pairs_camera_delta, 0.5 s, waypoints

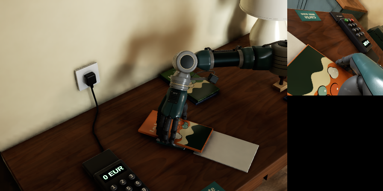R 109 110 1198, 7 79 61, -45 57 -68, 96, tips 15 -15 122, 21 106 124, 4 106 125, -12 106 121, -28 99 105. Camera 1758, -6 -78 -62

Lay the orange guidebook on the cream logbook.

position x=+0 y=-10 z=-9 rotation rx=-0.1 ry=+0.3 rz=-0.4 grip=-4 thumb thumb_x=+0 thumb_y=+11 thumb_z=+3 index index_x=+0 index_y=-4 index_z=+1 middle middle_x=+0 middle_y=-2 middle_z=+0 ring ring_x=+0 ring_y=-2 ring_z=+1 little little_x=+0 little_y=+2 little_z=-1
